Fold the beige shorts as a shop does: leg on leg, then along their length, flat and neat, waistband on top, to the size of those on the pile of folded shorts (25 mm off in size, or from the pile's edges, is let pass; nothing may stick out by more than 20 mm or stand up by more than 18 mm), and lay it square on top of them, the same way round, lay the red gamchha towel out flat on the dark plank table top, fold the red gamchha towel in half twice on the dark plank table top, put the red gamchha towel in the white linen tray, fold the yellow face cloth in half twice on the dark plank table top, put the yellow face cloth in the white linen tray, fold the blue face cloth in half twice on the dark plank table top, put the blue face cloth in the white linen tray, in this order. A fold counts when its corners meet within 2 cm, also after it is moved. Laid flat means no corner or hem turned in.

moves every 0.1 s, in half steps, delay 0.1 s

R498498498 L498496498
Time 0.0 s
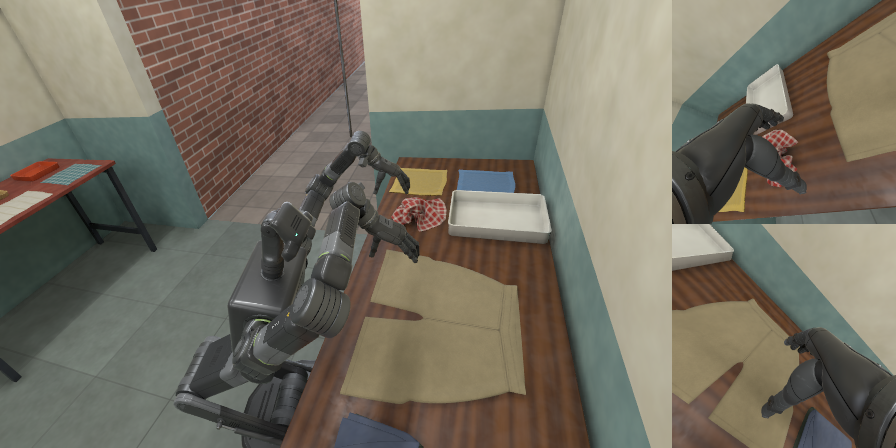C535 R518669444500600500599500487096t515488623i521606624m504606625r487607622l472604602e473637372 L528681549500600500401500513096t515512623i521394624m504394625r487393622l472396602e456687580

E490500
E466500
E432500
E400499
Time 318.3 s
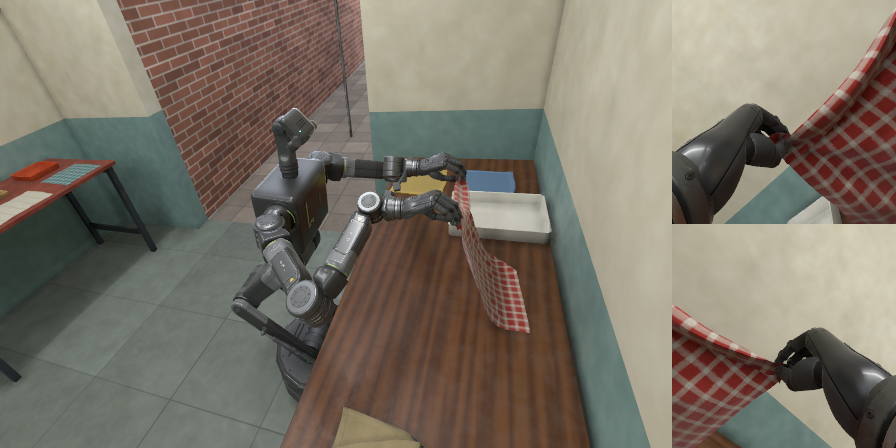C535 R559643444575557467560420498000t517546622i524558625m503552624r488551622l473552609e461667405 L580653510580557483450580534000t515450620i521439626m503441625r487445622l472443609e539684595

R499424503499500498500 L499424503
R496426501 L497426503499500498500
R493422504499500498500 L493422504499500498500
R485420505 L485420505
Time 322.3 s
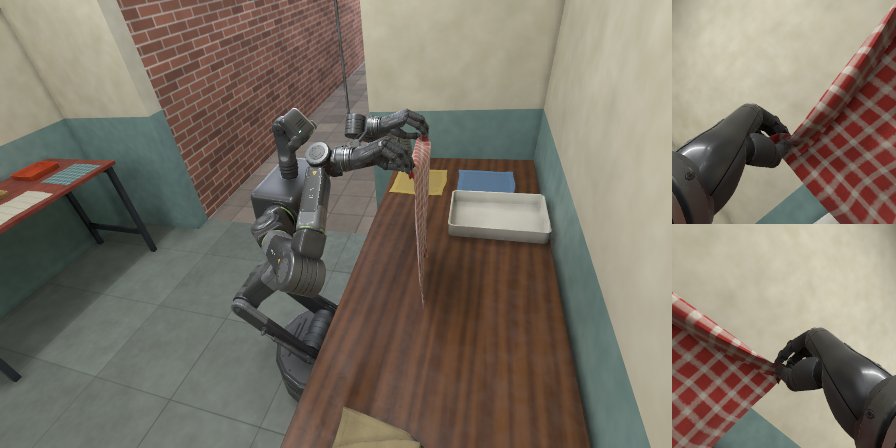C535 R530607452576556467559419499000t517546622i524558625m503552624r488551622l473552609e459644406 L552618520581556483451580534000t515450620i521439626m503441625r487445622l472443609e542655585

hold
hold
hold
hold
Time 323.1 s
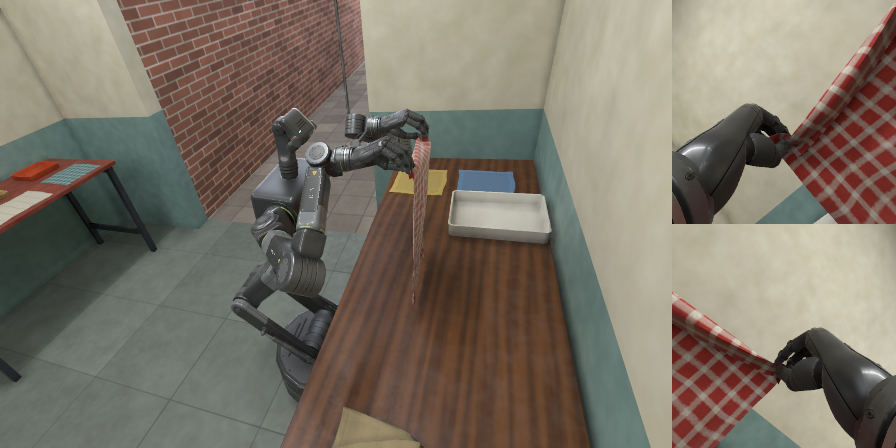C535 R530607452576556467559419499000t517546622i524558625m503552624r488551622l473552609e459644406 L552618520581556483451580534000t515450620i521439626m503441625r487445622l472443609e542655585

hold
hold
R554502484e509510503 L552502485e501516516
R611502465e526518508 L611502465
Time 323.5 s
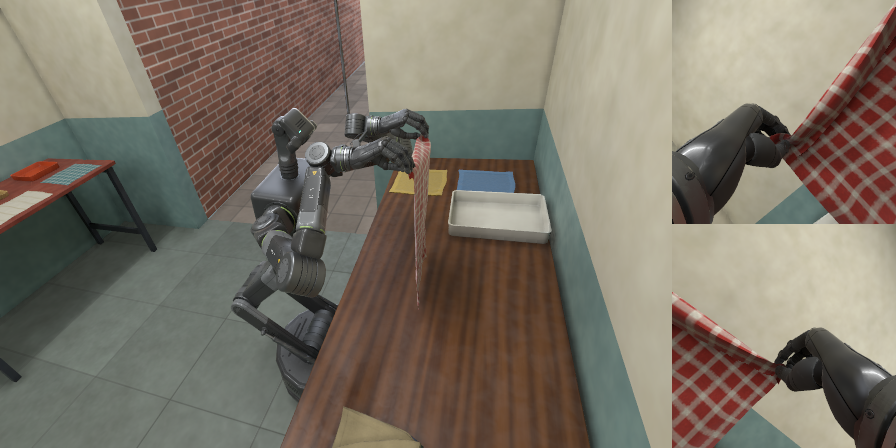C535 R530607452576556467559419499000t517546622i524558625m503552624r488551622l473552609e459644406 L552618520581556483451580534000t515450620i521439626m503441625r487445622l472443609e542655585

R663484450 L664484450
R684456445 L685458443
R683452443 L683452443e498482463
R664470448 L664470450e497482459
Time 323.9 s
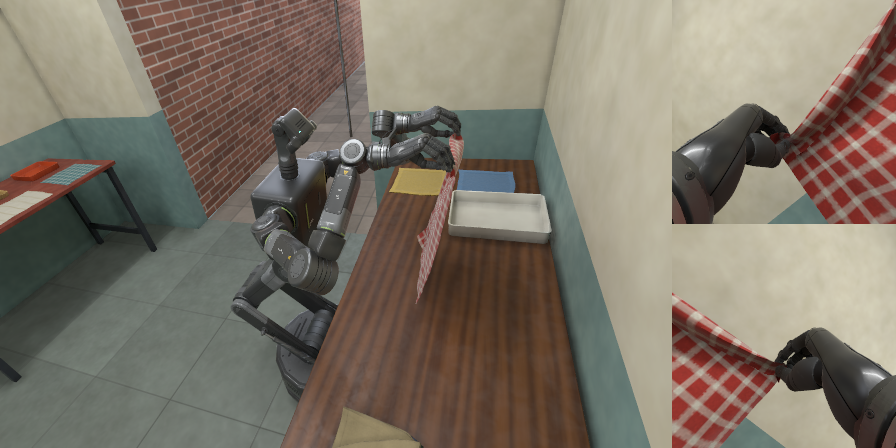C535 R558604444575557467560420499000t517546622i524558625m503552624r488551622l473552609e469646411 L579615511580557484450580534000t515450620i521439626m503441625r487445622l472443609e542658585

R649484453 L649484455e495482453
R645492454 L645492454e492478437
R637508457 L637508457e489478434
R618528463 L618528463e488484439
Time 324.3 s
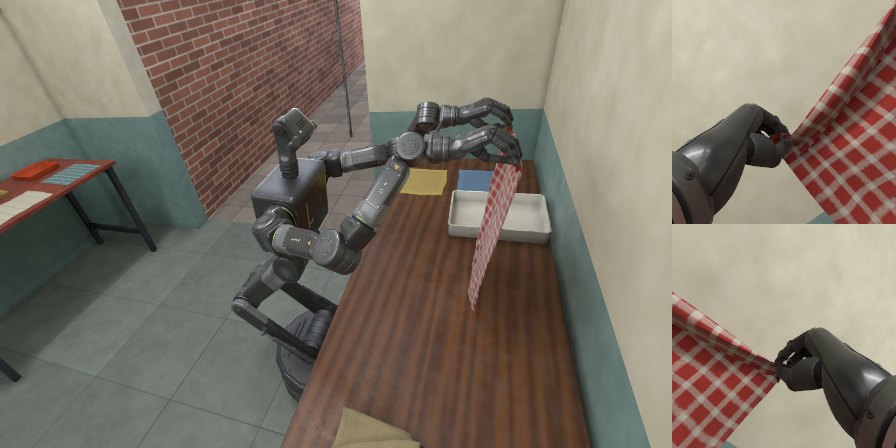C535 R589601433575557467560420499000t517546622i524558625m503552624r488551622l473552609e483642424 L611611501580557484450580534000t515450620i521439626m503441625r487445622l472443609e541653575

R546536487 L546538487
R463532515 L462532513
R404528530 L405528532
R391526534e451542434 L392526536
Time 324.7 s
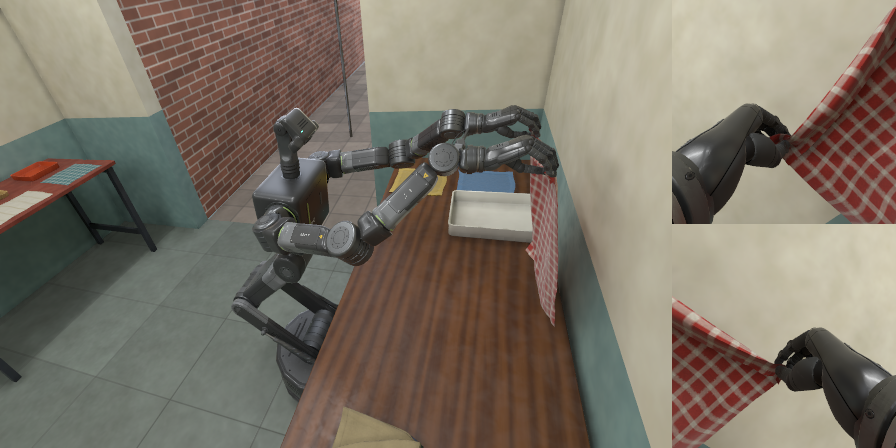C535 R601608430575556467560420499000t517546622i524558625m503552624r488551622l473552609e487644428 L623618497581557483451580534000t515450620i521439626m503441625r487445622l472443609e541655571

R396532535e446536440 L396534535
R404578534e443554441 L403578532e501570559
R406642533e430586437 L405640532e493604568
R405690532e419610440 L405690532e477632577
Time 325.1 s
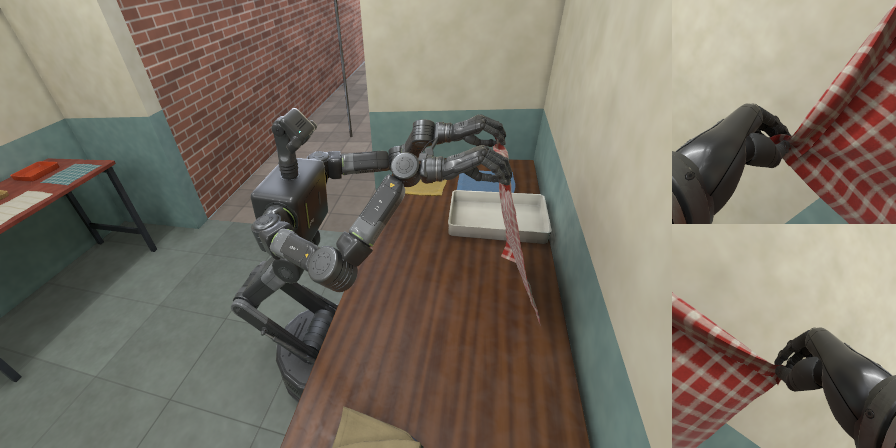C535 R580616436576555466558419499000t517546622i524558625m503552624r488551622l473552609e476654415 L602626503581556483452581534000t515450620i521439626m503441625r487445622l472443609e542667582

R411738530e408630451 L411738530e455658580
R418752527e407632468 L418752527e434658579
R425720527e417608483 L424720525e430632568
R435662526e434576492 L434662522500500500500e439592550
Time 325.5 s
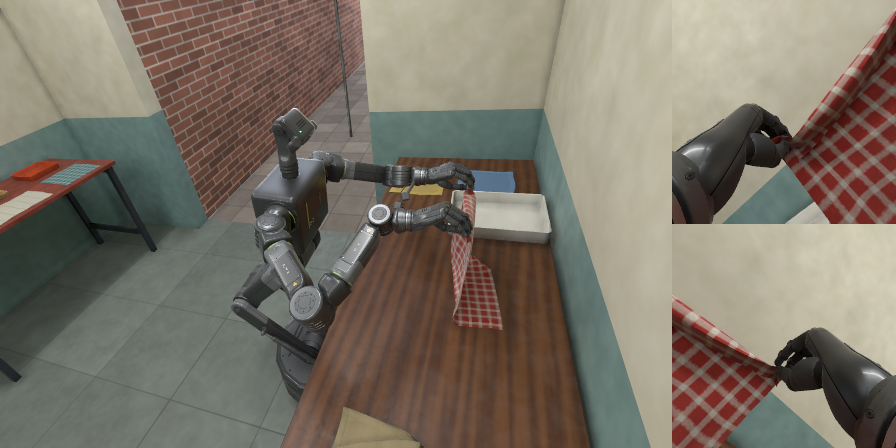C535 R564658441576555466558419499000t517546622i524558625m503552624r488551622l473552609e459677405 L585668509581556483452581534000t515450620i521439626m503441625r487445622l472443609e535695598

R461584515 L460586513
R485532507
hold
L501500502501500502500
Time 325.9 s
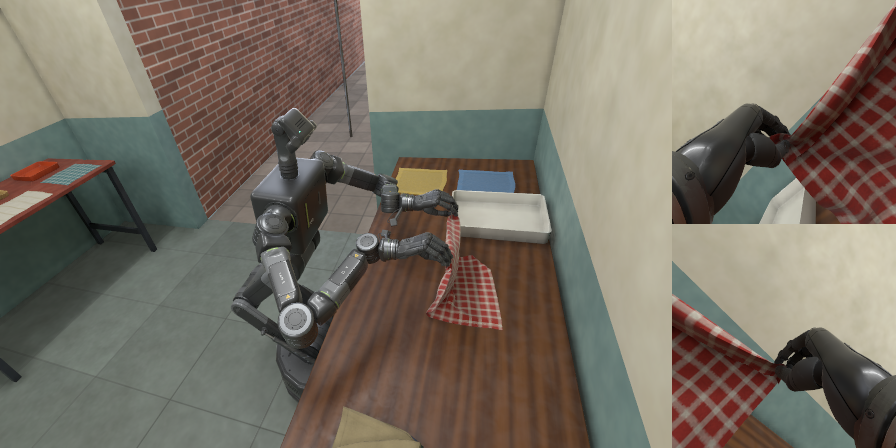C535 R555679445576555467558419499000t517546622i524558625m503552624r488551622l473552609e450687404 L576690512582555483452581534000t515450620i521439626m503441625r487445622l472443609e526708604

hold
hold
hold
R497496499
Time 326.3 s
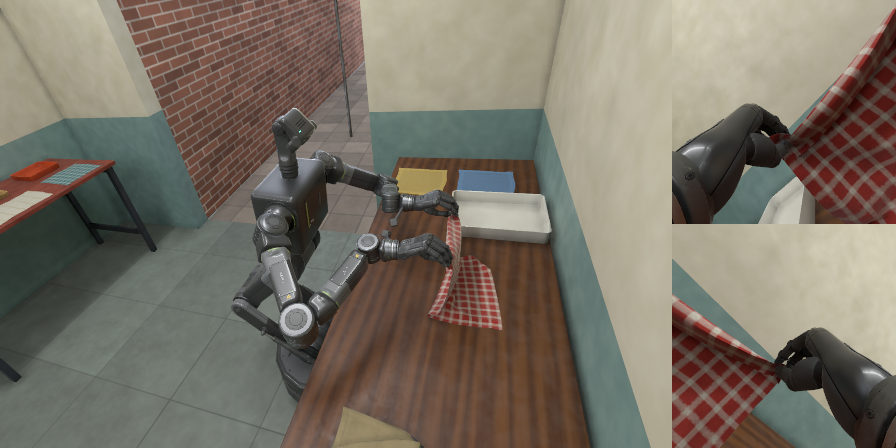C535 R555680445576556467559419499000t517546622i524558625m503552624r488551622l473552609e450687404 L577690512581556483452581534000t515450620i521439626m503441625r487445622l472443609e526708604

hold
hold
hold
R499498503
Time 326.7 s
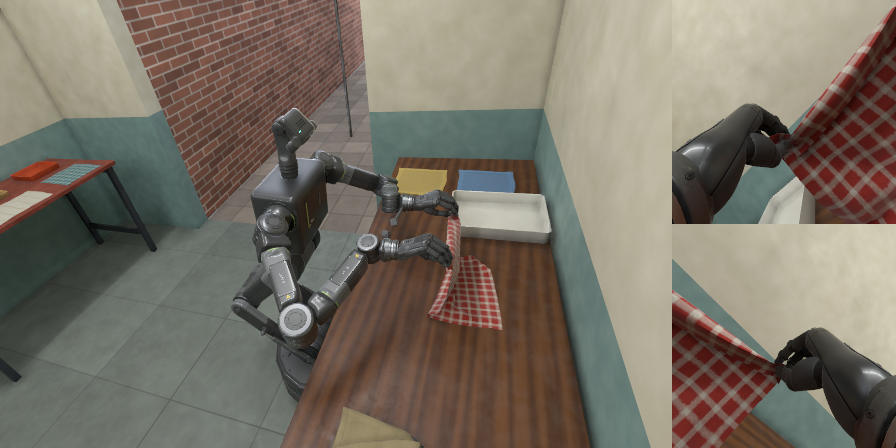C535 R555680444576556467559419499000t517546622i524558625m503552624r488551622l473552609e450687404 L577690512581556483452581534000t515450620i521439626m503441625r487445622l472443609e526708604

hold
hold
R499486503499500503500 L500486500501500502500
R501470502499500504500 L501470502501500504500
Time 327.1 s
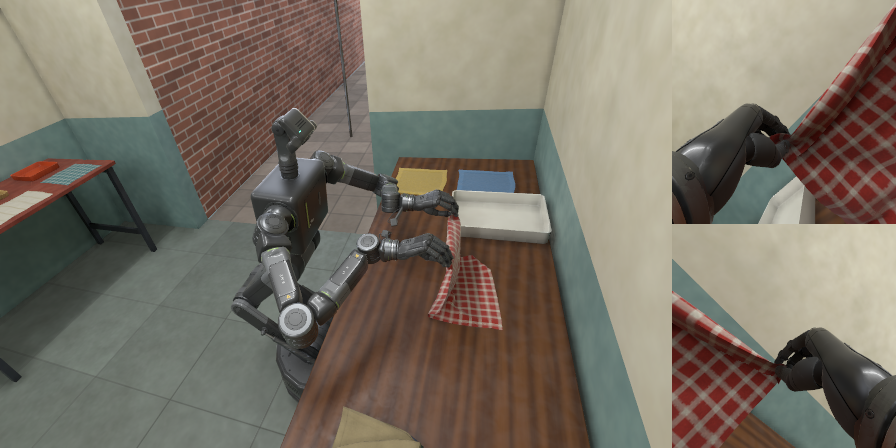C535 R555680444576556467559419499000t517546622i524558625m503552624r488551622l473552609e450687404 L577690512581556483451581534000t515450620i521439626m503441625r487445622l472443609e526708604

R503444501503500508500 L503446501503500508500
R505428503504500511500 L504428501504500511500e533454479
R505414503504500513500 L504414501504500513500e537444473
R504414505504500513500 L503412503504500513500e535442472
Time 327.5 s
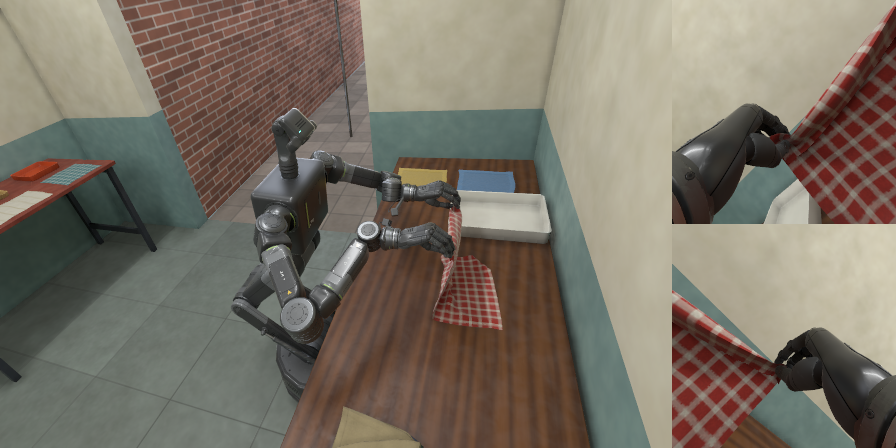C535 R556669444572561467564423498000t517546622i524558625m503552624r488551622l473552609e453682403 L578679512578561484447577536000t515450620i521439626m503441625r487445622l472443609e530702601

R501412504504500511500 L501414504502500512500e531442473
R501414504503500509500 L502414506501500510500
R500414506503500508500 L502414506503500508500
R500416506502500506500e529446511 L502414506502500506500
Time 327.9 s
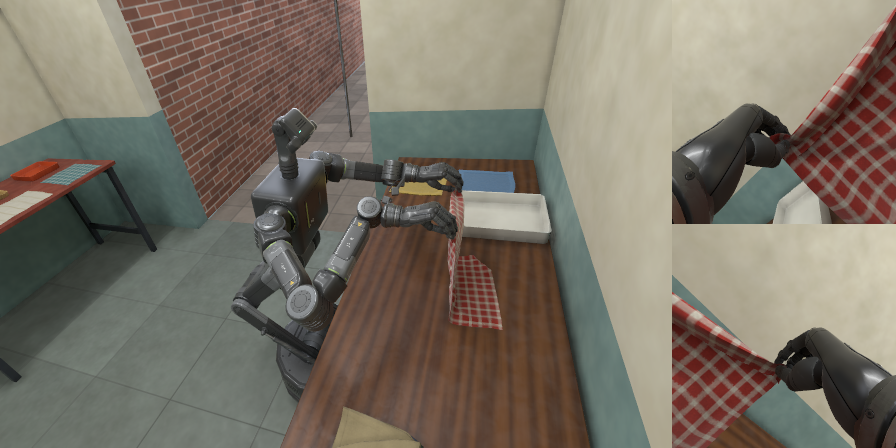C535 R557653445567567469570428496000t517546622i524558625m503552624r488551622l473552609e460672404 L578663512572567485441572537000t515450620i521439626m503441625r487445622l472443609e537691596

R500414506501500504500 L499416504
R498414507 L496414506501500502500
R493408511 L492410509
R487404511 L489404512e511432482
